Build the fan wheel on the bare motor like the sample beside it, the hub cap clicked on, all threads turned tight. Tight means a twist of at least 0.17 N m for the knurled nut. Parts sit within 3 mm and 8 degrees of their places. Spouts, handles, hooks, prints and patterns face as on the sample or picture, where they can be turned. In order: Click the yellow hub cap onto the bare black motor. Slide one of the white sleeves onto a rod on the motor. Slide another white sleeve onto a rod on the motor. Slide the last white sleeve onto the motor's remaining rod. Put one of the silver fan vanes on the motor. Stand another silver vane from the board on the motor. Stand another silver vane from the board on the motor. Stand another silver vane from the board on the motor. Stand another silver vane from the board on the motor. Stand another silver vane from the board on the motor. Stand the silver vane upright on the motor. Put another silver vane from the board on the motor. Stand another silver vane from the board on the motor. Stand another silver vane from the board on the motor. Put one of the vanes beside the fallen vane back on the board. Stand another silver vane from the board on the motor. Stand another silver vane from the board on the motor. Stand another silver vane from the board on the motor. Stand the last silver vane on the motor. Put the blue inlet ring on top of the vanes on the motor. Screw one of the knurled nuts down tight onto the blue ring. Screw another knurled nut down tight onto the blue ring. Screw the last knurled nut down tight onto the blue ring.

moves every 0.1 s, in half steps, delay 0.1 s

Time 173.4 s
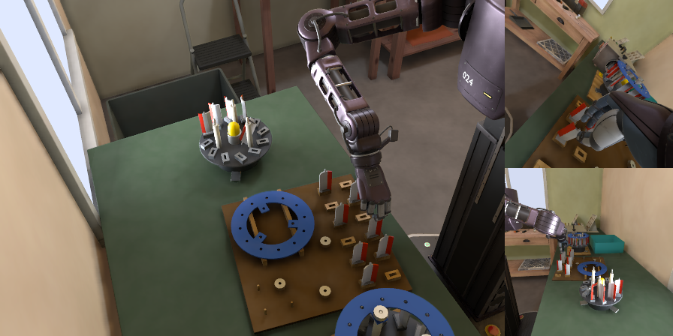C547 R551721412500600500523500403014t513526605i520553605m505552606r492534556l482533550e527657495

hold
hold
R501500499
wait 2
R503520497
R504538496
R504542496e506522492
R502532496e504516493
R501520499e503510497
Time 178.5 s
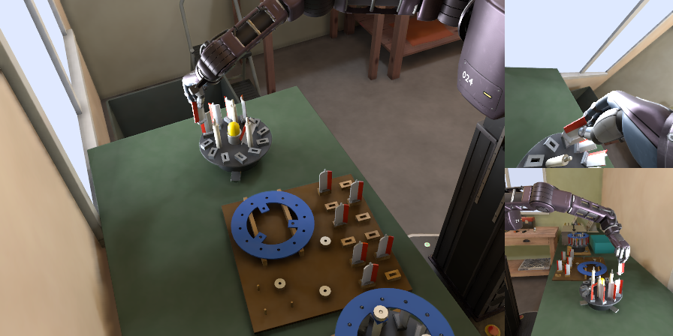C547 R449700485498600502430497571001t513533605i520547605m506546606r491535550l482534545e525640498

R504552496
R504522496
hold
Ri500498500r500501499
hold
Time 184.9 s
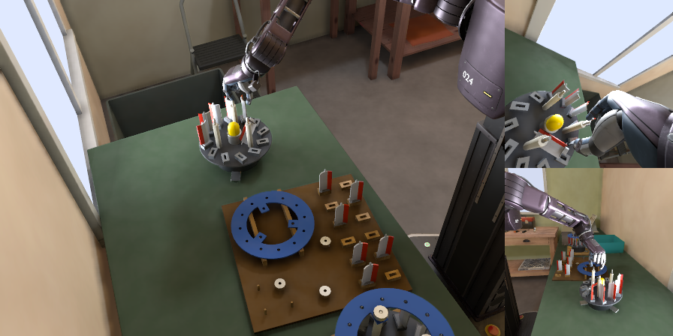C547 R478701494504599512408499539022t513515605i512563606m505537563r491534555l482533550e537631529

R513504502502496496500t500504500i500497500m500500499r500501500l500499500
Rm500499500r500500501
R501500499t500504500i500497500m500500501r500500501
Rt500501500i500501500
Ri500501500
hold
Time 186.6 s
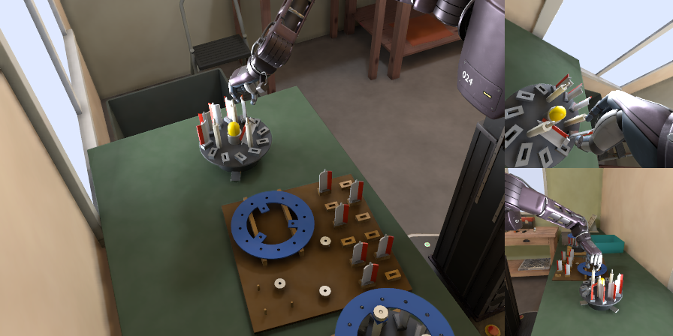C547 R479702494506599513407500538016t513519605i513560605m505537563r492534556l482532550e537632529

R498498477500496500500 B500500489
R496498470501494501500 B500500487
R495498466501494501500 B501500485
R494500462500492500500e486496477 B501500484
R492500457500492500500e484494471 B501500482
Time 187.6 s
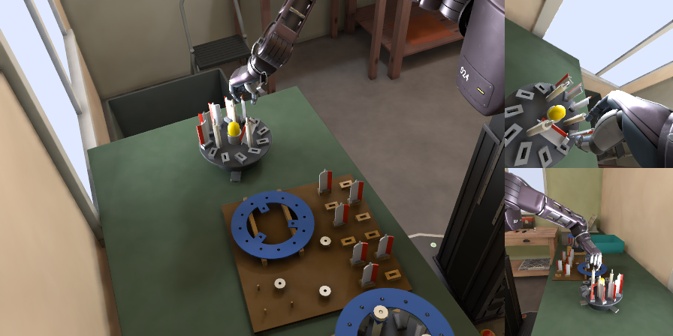C547 R479702494505599513407500538016t513519605i513560605m505537563r492534556l482532550e538631528

R490498446500490500500 B501500477
R491498447500490500500 B501500477
R493498449500490500500 B500500477
R493500452500492500500 B500500479
R492498455500492500500 B500500480
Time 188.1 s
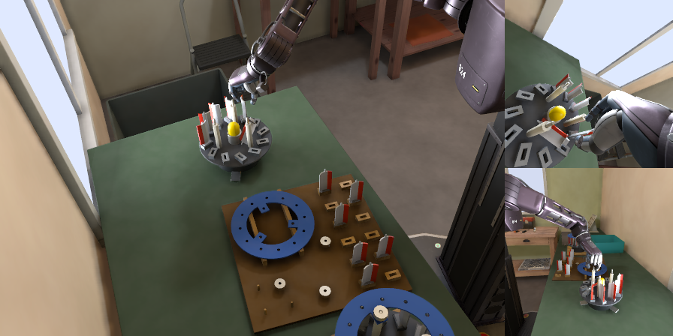C547 R479702494506599513407500538016t513519605i513560605m505537563r492534556l482532550e540632527

R492498457500492503500e486496471 B501500481
R494498459499492501500 B501500482
R494498465500494500500 B501500484
R495498469500494500500 B500500487
R498498474 B500500489
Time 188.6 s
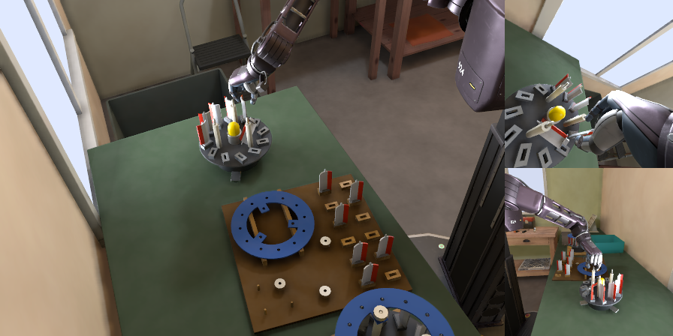C547 R479702494505599513407500538016t513519605i513560605m505537563r492534556l482532550e541631527

R498498480500496500500 B500500492
R499500484 B500500494
hold
hold
hold
R503518497506500497500
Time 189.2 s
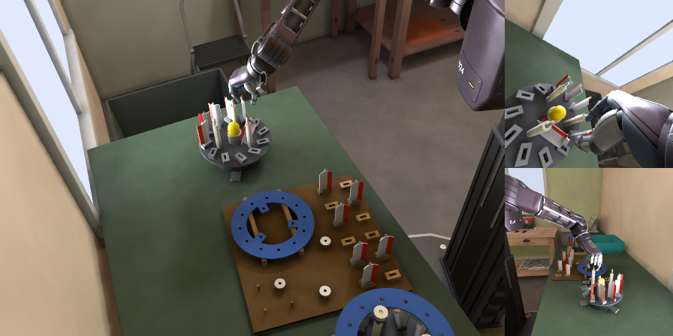C547 R479702494506599513407500538016t513519605i513560605m505537563r492534556l482532550e541632526

R502536496510500496500
R500548494514500495500
R502548496516500496500
R504546496514500495500
R504540496513500496500
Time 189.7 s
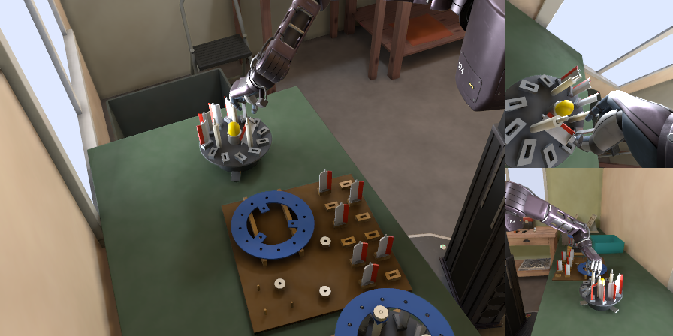C547 R479712494509597523407500538016t513519605i513560605m505537563r492534556l482532550e538639519

R503524497
R501510499
R501500499
hold
hold
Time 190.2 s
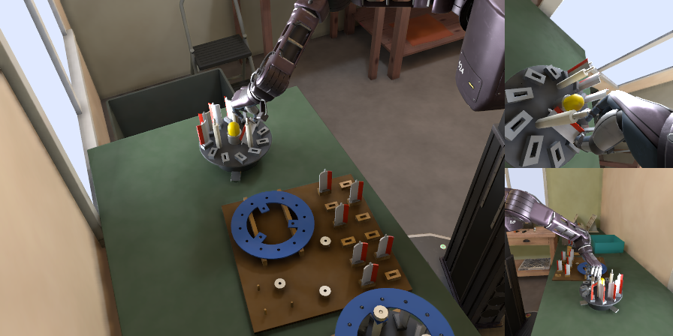C547 R479717494511596527407500538016t513519605i513560605m505537563r492534556l482532550e537641517

hold
R501508499
R501518499
R503522500e497510491
R503522500
R503522500
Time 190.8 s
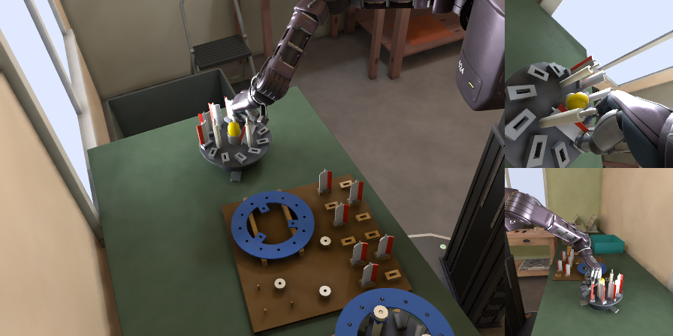C547 R479721494511596527407500538016t513519605i513560605m505537563r492534556l482532550e537643516

R503522500
R501512499
hold
hold
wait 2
Rt500505500i500495500
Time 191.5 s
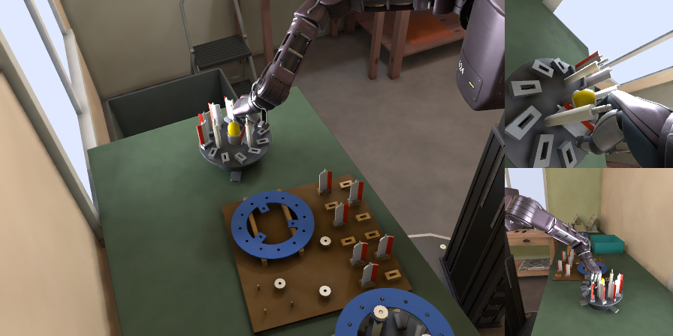C547 R479724494511596527407500538016t513519605i513560605m505537563r492534556l482532550e537645515

hold
Rt500505500i500495500
Rt500505500i500495500
Rt500505500i500495500
Rt500505500i501494500
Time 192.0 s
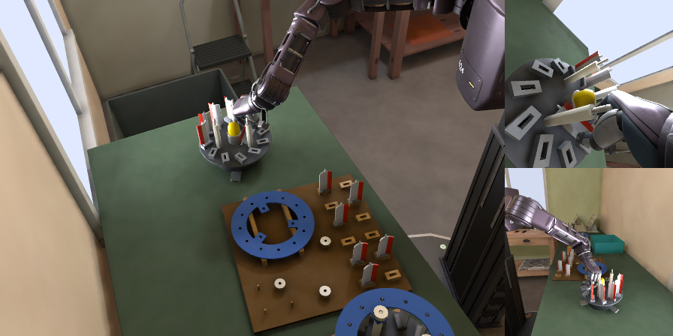C547 R479724494511596527407500538005t513527605i513552606m505537563r492534556l482532550e537645515

Rt500505500i501494500
Rt500505500i501494500
Rt500505500i501494500
Rt499505500i500495499
Rt500503498m500500499r500500499
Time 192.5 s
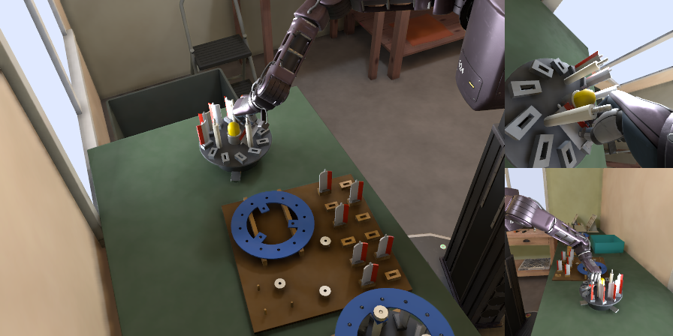C547 R479724494511596527407500538000t513532605i514545606m505537563r492534556l482532550e537645515

Rt501508497i501492497m500500498r500500498l500501498
Rt502512495i502491496m500500497r500500497l501500498
Rt501513495m500500497l501500498
Rt501512496i501493497m500500497r500500498l501500498
Rm500500497r500500498l501500498
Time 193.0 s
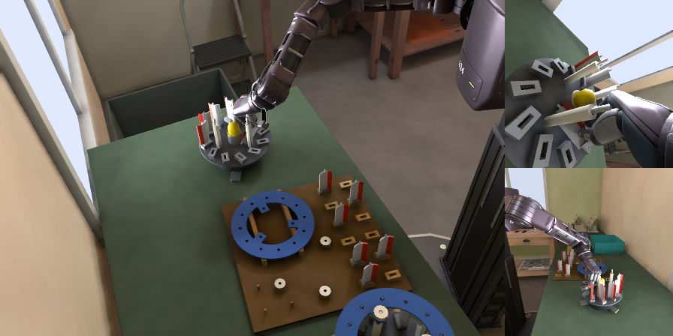C547 R479724494511596527407500538000t513532605i515542605m505537559r492534553l483533548e537645515

Rr500500498l500500498
Ri501494497m500500497r500500498l500500498
hold
Ri501494497m500500498r500500498l500501498
Ri501494497m500500498r500501498
hold
R501498499
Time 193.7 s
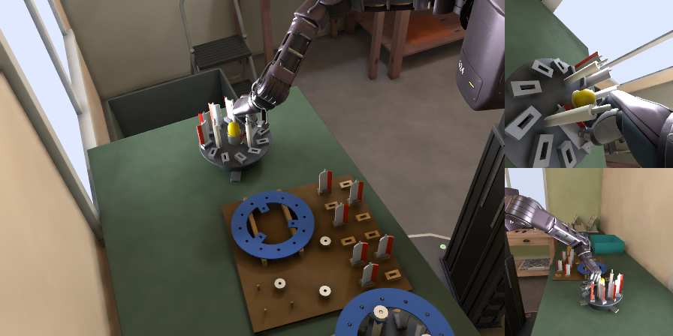C547 R479724494511596527407500538000t513531605i514542605m505537554r492534549l482534544e537645515

R501492499501504499500m500501499r500501499l500501499
R501488499500508500500
R503486497500508500500
R503480497500508500500
R501472499500506500500r499501499
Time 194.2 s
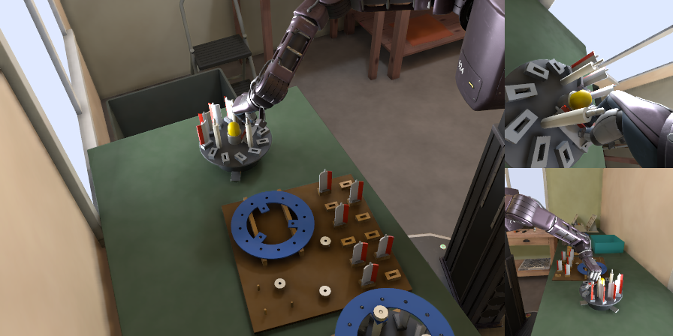C547 R479721494513596526410500543000t513531605i514542605m505538553r492535548l482535543e537644515

R501464499500504500500
R501456499500504500500
R501452499499504501500
R501446499497504503500
R504442499493504504500e505448511
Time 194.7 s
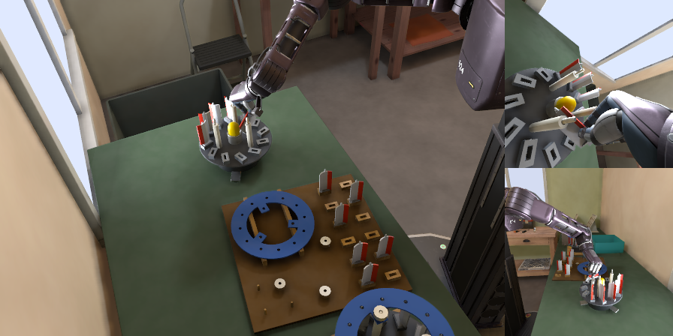C547 R479710494513596525411500546000t513531605i514542605m505538553r491536547l482535543e537638517

R504438499490504504500e508438511
R503436500489506505500
R503442500490506507500
R503458500493504504500
R501478499
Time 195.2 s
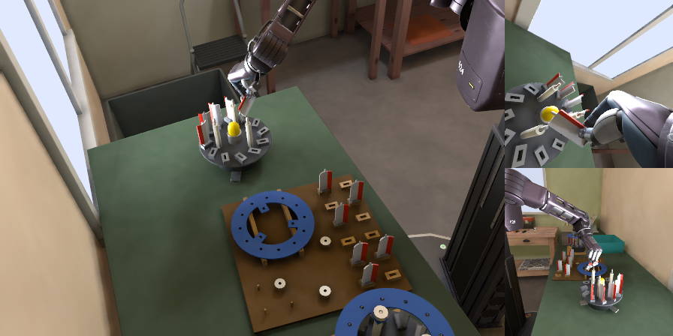C547 R479696494509598515413500550000t512531605i514542605m505538553r491536547l482535543e540627522

hold
hold
Ri501495498
hold
Rt503513496
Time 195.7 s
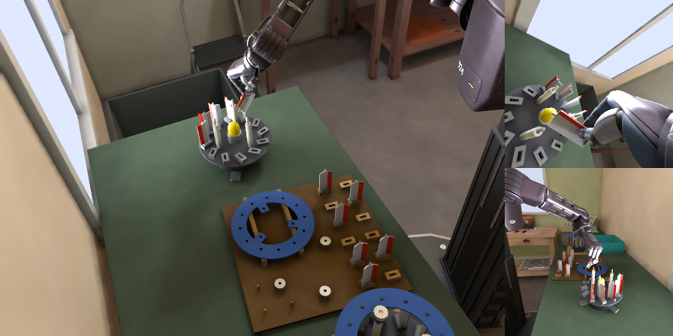C547 R479695494509598515413500550000t512532605i514542605m505538553r491536547l482535543e540627522

hold
hold
R503498500496500504500
R504500502490500507500
R506500503487500507500
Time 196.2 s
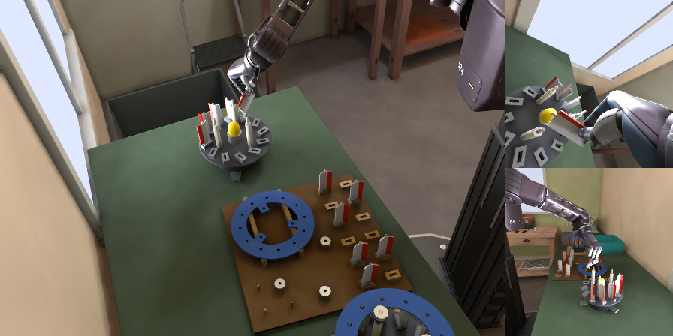C547 R479696495507599512413500550000t512532605i514542605m505538553r491536547l482535543e541627524

R507500504486498508500
R507500504484496510500
R506500503484496510500
R504502504484496510500
R506502506483496511500
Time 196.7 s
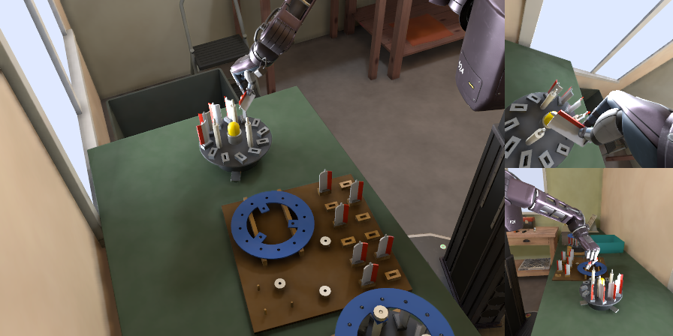C547 R480696496499600498412500548000t512532605i514542605m505538553r491536547l482535543e545628532

R508502506481494512500e523504539
R507502507480492514500
R506502506479492512500
R507504507479492512500t503513495i500496498
R507502507479492512500
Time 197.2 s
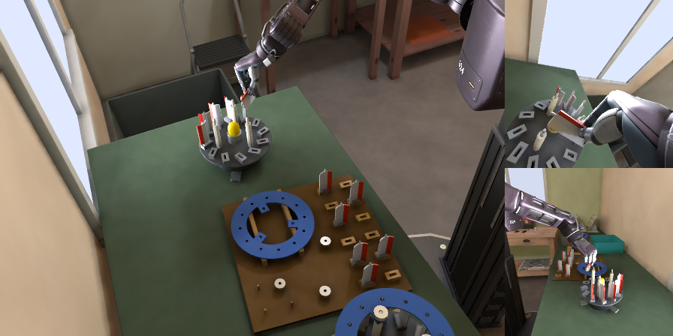C547 R481697497489597480409499542000t512532605i514542605m505538553r491536547l482535543e551631542

R507504507477492514500
R507506507476492512500
R507506507476494512500
R507508507474494511500
R507510507474494511500
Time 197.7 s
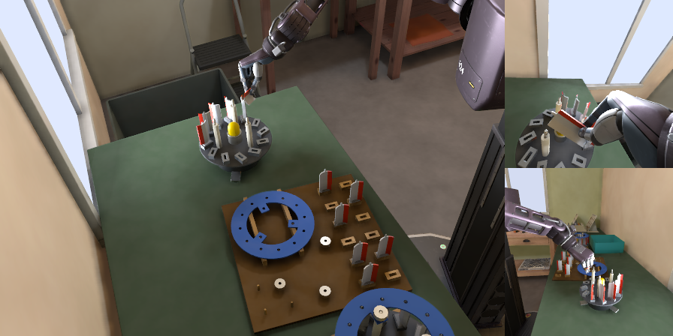C547 R482699499481589459407498536000t513532605i514542605m505538553r491536547l482535543e559637552

R505510509473496512500
R504510507471498511500
R504510507473500509500
R507512507473502509500
R507512507473502509500
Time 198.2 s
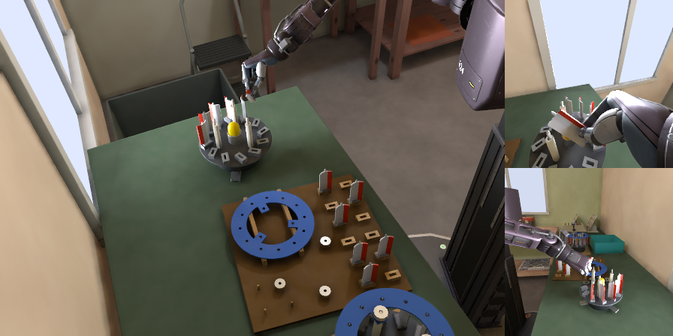C547 R482701501475574438407498536000t513532605i514542605m505538553r491536547l482535543e566645557

R507514507472504508500
R506514506473508506500
R506516506473510506500
R507514504473510506500
R507514504474512508500
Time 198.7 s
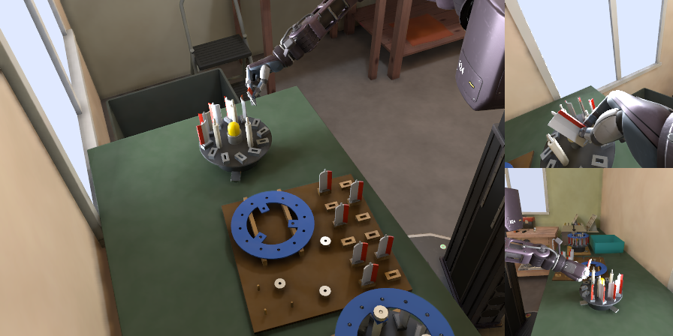C547 R483704502467555424409502541000t513532605i514542605m505538553r491536547l482535543e572657559

R506516506474514508500
R507516504474516508500
R506516503474518508500
R506514503476518507500
R506514503477518508500e540578473
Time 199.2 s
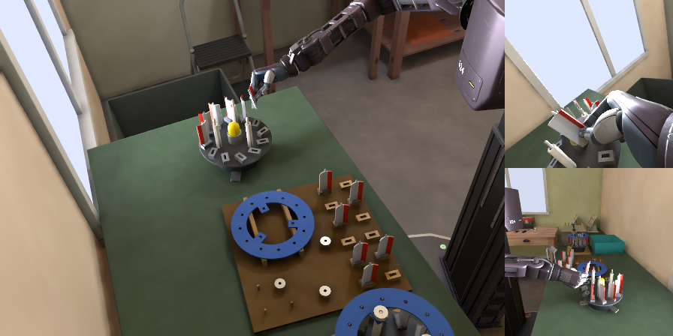C547 R484708504453535419415508553000t513532605i514542605m505538553r491536547l482535543e581674557

R506514503479518509500e543582464
R506514503480518508500e542580457
R504512502481518510500e538572453
R504512502483518508500e535566450
R504512502484518510500
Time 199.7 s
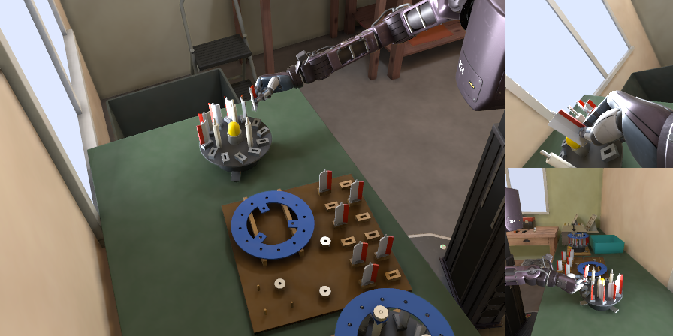C547 R485711505439517423424512563000t513532604i514543605m505538553r491536547l482535543e592693546

R503512500486516508500
R504516499487514507500
R503520497
R501524499497502503500t503512495i501494497
R500522500
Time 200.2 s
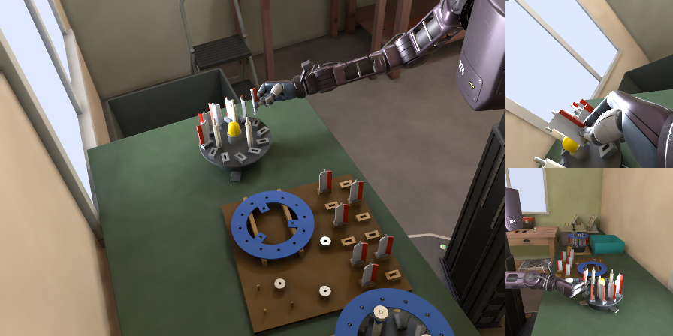C547 R485716506431508428429515569000t513533604i514543605m505538553r491536547l482535543e596703536

R500520497
R500514497
R500510497
hold
hold
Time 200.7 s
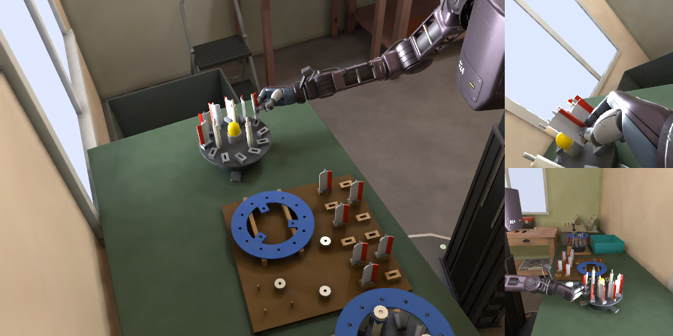C547 R485719506431507428429515569000t513533604i514543605m505538553r491536547l482535543e597705533

hold
hold
hold
R501502499501502501500
R501506499501502504500
R502508496
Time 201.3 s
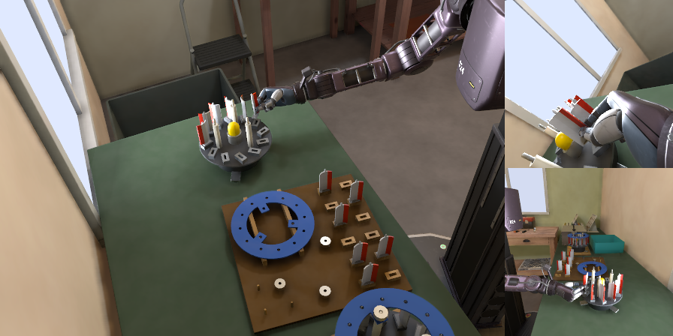C547 R485720506431507428429513569000t513533604i514543605m505538553r491536547l482535543e597706531

R500506497501500504500
R501506499501502504500
R503508497
R500508497500502503500
R500510497
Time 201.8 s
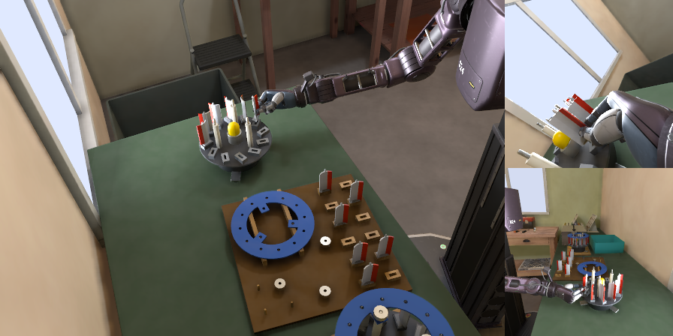C547 R485722506430505429430511570000t513533604i514543605m505538553r491536547l482535543e598708527

R500508497
R501510499
hold
hold
hold
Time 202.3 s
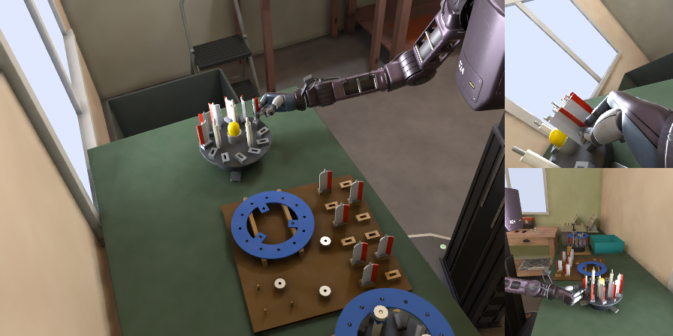C547 R485724506430505429430511570000t514533604i514543605m505538553r491536547l482535543e598709525

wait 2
R500502497
R500504497
R499506499
R500506500
R501504499
